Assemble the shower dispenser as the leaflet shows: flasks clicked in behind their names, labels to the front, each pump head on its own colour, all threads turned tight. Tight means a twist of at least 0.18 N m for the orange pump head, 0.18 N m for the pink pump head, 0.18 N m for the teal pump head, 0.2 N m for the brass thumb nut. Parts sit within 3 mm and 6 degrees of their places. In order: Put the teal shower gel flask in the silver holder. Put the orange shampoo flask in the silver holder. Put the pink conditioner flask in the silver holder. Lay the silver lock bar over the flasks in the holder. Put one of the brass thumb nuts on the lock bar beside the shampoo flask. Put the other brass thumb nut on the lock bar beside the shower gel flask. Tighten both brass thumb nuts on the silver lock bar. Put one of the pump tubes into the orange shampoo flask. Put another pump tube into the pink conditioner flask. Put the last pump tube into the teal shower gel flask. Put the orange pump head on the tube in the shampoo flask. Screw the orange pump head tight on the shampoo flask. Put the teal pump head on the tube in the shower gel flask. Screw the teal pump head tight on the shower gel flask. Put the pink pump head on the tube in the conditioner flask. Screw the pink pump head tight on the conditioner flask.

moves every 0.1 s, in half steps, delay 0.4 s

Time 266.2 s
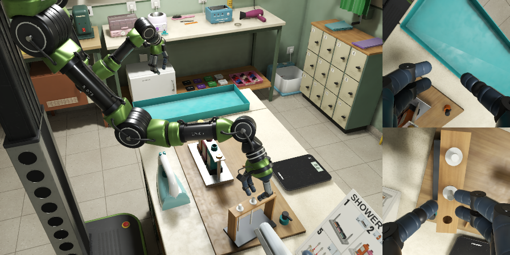C536 R547698432500600499435500576020t500481645i512518646m488518646e450647458 L456673613501600500557499582035t500527645i512474647m488474647e376663574

R495522503t500503500i500498500m500499500
R496510501t500502499m500498500
Rt500499500i500499501m500499501
hold
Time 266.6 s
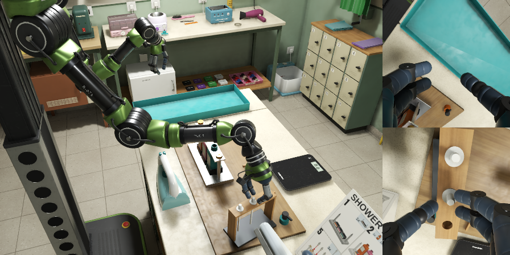C536 R547702432500600500435500576019t500482645i512518646m488518646e450647458 L456673613501600500557499582035t500527645i512474647m488474647e376663574

hold
hold
hold
hold
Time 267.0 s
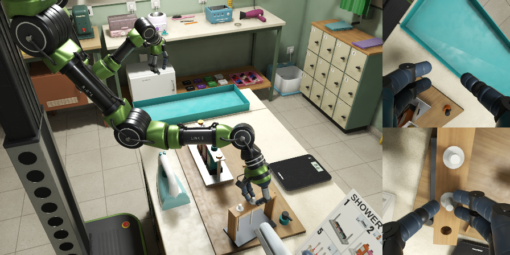C536 R547705433500600501435500576018t500482645i512517647m488517647e449648458 L456673613501600500557499582035t500527645i512474647m488474647e376663574

R498496502
R497496503
hold
R498498502
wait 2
Rt500501500i500498500m500498500
Rt500505500i500494500m500494500
Ri500494500
Rt500505500i500493500m500493500
Rt500505500i500493499m500493499
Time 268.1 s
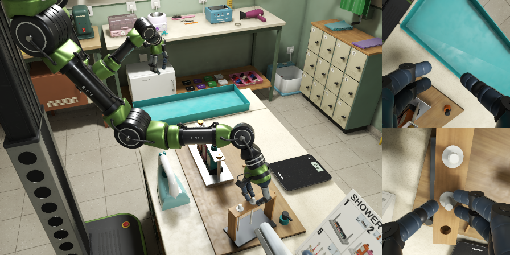C536 R547704433500600501435500576018t500482646i512517647m488517647e449648458 L456673613501600500557499582035t500527645i512474647m488474647e376663574

Rt500505500i500493499m500493499
Rt500506500
R498482502t500502499i500498499m500499499
R498456502t500503498m500499499
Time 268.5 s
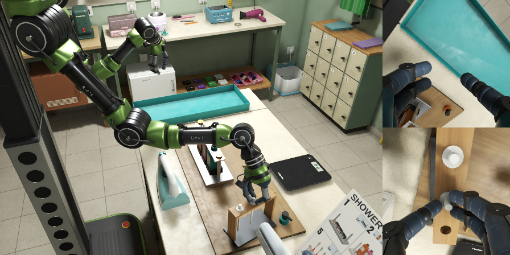C536 R547704433500600501435500576006t500487646i512510647m488510647e449648458 L456673613501600500557499582035t500527645i512474647m488474647e376663574

R498422502t500502498
R498394502t500503499i500497499m500497499
R498376502
R496368501
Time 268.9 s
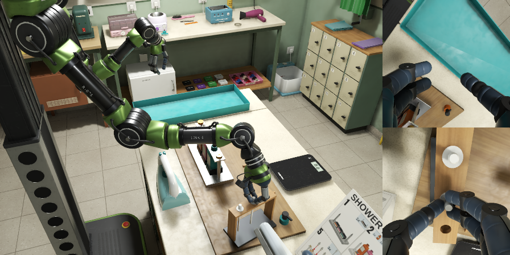C536 R547703433500600501435500576000t500490646i512507647m488507647e449648458 L456673613501600500557499582035t500527645i512474647m488474647e376663574

R495366503
R494366509
R488374526500496502500
R478388552500490502500
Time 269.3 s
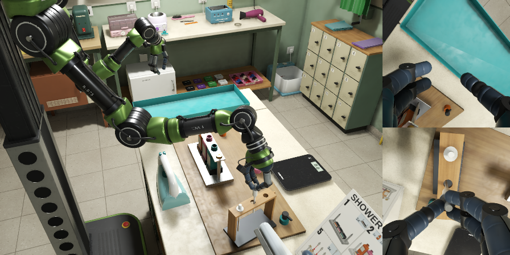C536 R547686433501600500435500576000t500490646i512507647m488507646e450647458 L456673613501600500557499582035t500527645i512474647m488474647e376663574

R467416581500484502500
R458452603500480500500
R451486616500476500500
R449508622500476502500
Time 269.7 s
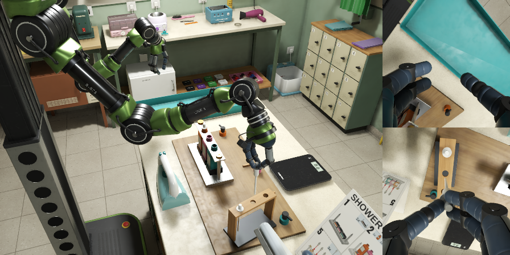C536 R546664435501600500434500575000t500490646i512507647m488507646e455644458 L456673613500600500557499582035t500527645i512474647m488474647e376663574

R449520624500476502500
R449524622500476500500
R449526622502474500500
R449524622502474500500
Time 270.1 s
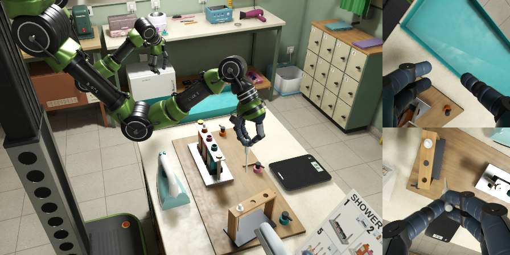C536 R540656452501600500426501567000t500490646i512507647m488507646e453645464 L456673613500600500557499582035t500527645i512474647m488474647e376663574

R449524622502474502500
R449524622500476500500
R450526622500476500500
R450524622500476500500
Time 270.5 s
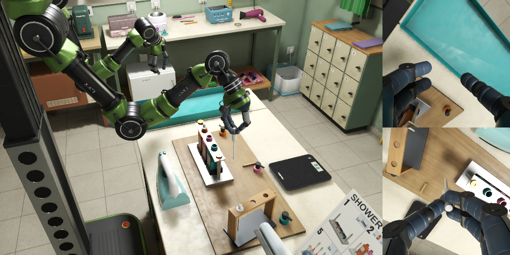C536 R532661473500600500417501555000t500490646i512507647m488507646e445650471 L456673613500600500557499582035t500527645i512474647m488474647e376663574

R450524620502474500500
R450524618502476500500
R455522607502478500500
R463518588500482500500
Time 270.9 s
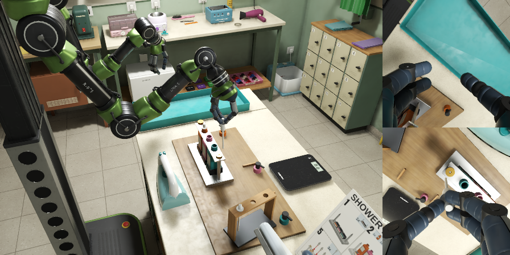C536 R523665494500600499410501543000t500490646i512507647m488507646e438654478 L456673613500600500557499582035t500527645i512474647m488474647e376663574

R474512560500488500500
hold
hold
R498498502502498500500
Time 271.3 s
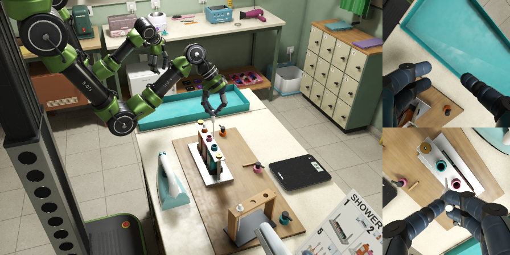C536 R516669514500600499405500530000t500490646i512507647m488507646e432655483 L456673613501600500557499582035t500527645i512474647m488474647e376663574

hold
R498498498
R497502497
R495520495503500503500
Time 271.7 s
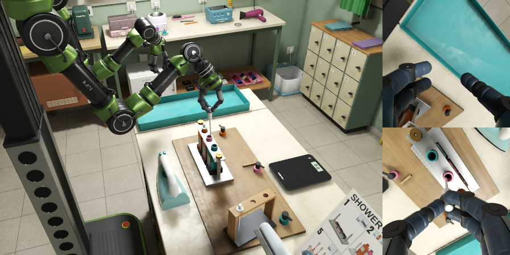C536 R514670519500600499403501526000t500490646i512507647m488507646e431655485 L456673613501600500557499582035t500527645i512474647m488474647e376663574

R494542492505500505500
R496570491
R495588493
R497590495
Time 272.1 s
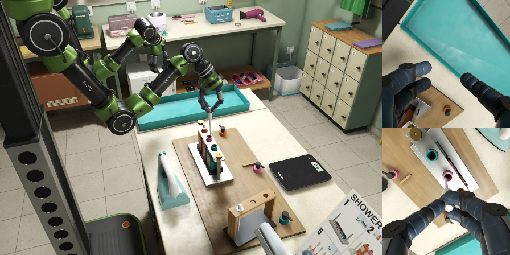C536 R514671519500600500403500525000t500490646i512507647m488507646e431655485 L456673613501600500557499582035t500527645i512474647m488474647e376663574

R496584499
R498572500
R498562500500500500500
R498554500
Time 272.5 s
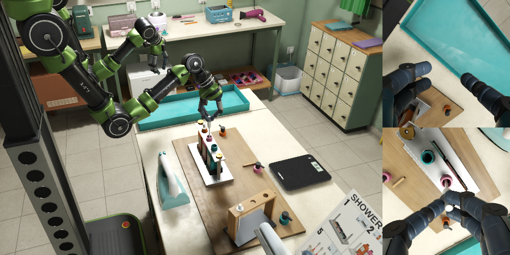C536 R513682519497600502403497525000t500490646i512507647m488507646e428657482 L456673613501600500557499582035t500527645i512474647m488474647e376663574

R498546498
R497530497
R497516497
hold
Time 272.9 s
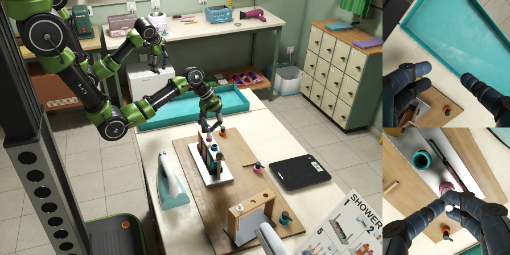C536 R513695519497600502403497525000t500490646i512507647m488507646e425658480 L456673613501600500557499582035t500527645i512474647m488474647e376663574

hold
R498498500
hold
Rt500502499i500499499m500499499
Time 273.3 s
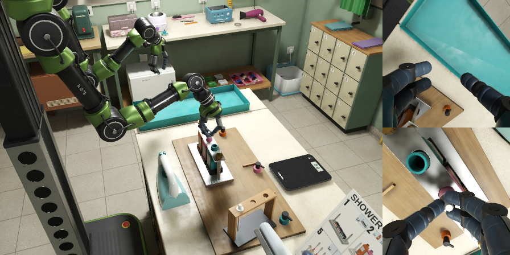C536 R513700519497600502403497525000t500490646i512507647m488506646e423659480 L456673613501600500557499582035t500527645i512474647m488474647e376663574

Rt500497500i500504500m500505500
Rt500492500i500510500m500510500
Rt500491500i500511500m500511500
Ri500510500m500509500
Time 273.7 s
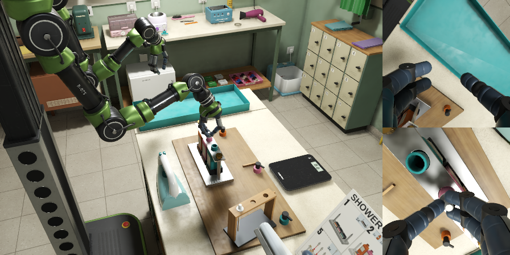C536 R513700519497600502403497525000t500490646i512506647m488506646e423659480 L456673613501600500557499582035t500527645i512474647m488474647e376663574

Ri500505500m500504500
Ri500501500
hold
R498484498
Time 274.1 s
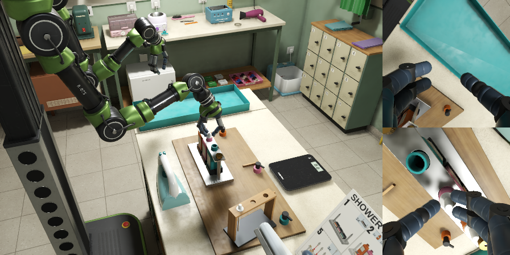C536 R513700519497600502403497525016t500483646i512515646m488516646e423659480 L456673613501600500557499582035t500527645i512474647m488474647e376663574

R498458498
R500428490500502500500
R503404476500504500500
R510408449500510500500
R519430418500514500500
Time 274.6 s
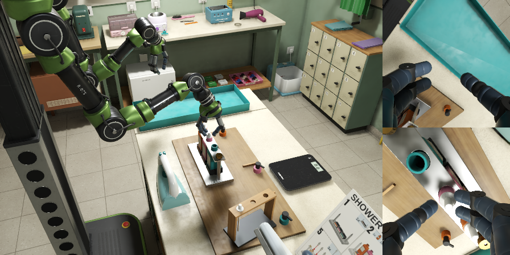C536 R513699519497600502403497525020t500481646i512518646m488518646e423659480 L456673613501600500557499582035t500527645i512474647m488474647e376663574

R523466392498520500500
R526496379498522500500
R527516375498524500500
R527522375498524500500
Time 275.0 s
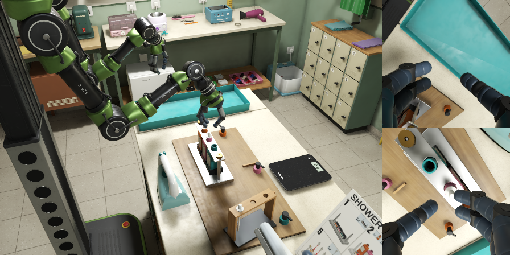C536 R514685514498600502404497529020t500481646i512518646m488518646e426658480 L456673613501600500557499582035t500527645i512474647m488474647e376663574

R527524375498524500500
R529524375498524500500
R529524375498524500500
R529524375498522498500
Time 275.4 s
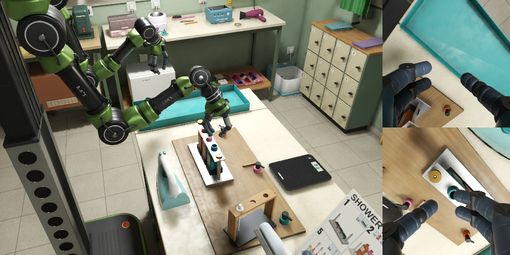C536 R519684494498600502409497541020t500481646i512518646m488518646e427658475 L456673613501600500557499582035t500527645i512474647m488474647e376663574

R527524373498522498500
R527526373498524498500
R527524375498524500500
R527524375496524499500
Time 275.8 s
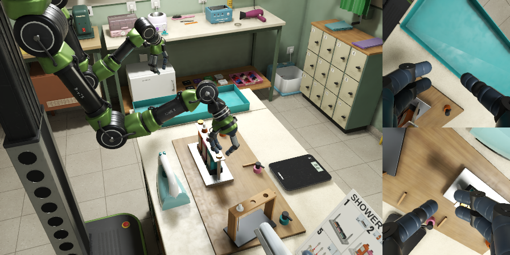C536 R524688472498600502415497553020t500481646i512518646m488518646e428658470 L456673613501600500557499582035t500527645i512474647m488474647e376663574

R526524377497522497500
R526524379498522498500
R523520390498520498500
R519516410498518500500
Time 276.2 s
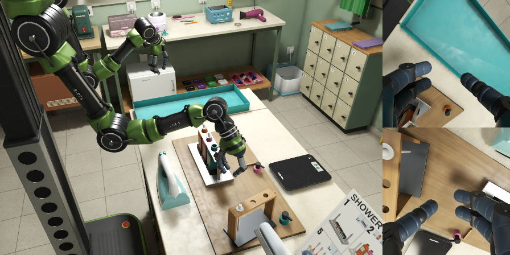C536 R529693451499600502423498564020t500481646i512518646m488518646e432657465 L456673613501600500557499582035t500527645i512474647m488474647e376663574

R512510439498512500500
hold
R499500487
hold
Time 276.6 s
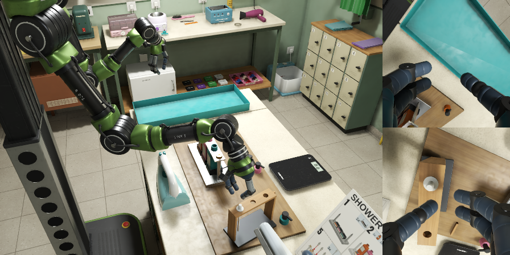C536 R534697431499600501432499573020t500481646i512518646m488518646e437655459 L456673613501600500557499582035t500527645i512474647m488474647e376663574

hold
R498498502
R498502502t500501500
R500512502t500503499i500498500m500499500
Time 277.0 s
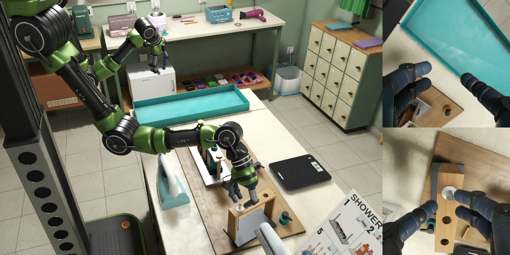C536 R535698425499600501435499576020t500481646i512518646m488518646e440653456 L456673613501600500557499582035t500527645i512474647m488474647e376663574

R497526503498502498500t500501500i500501500m500501500
R497534503t500502500i500498500m500499500
R497532503t500499500i500499500
R498520502i500499500
Rt500499500
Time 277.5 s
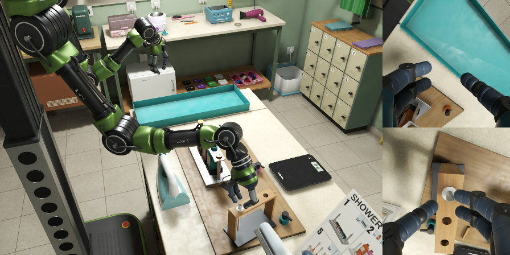C536 R535699425499600500435499576019t500482645i512518646m488518646e440653456 L456673613501600500557499582035t500527645i512474647m488474647e376663574

hold
hold
hold
Rt500504500i500495500m500496500
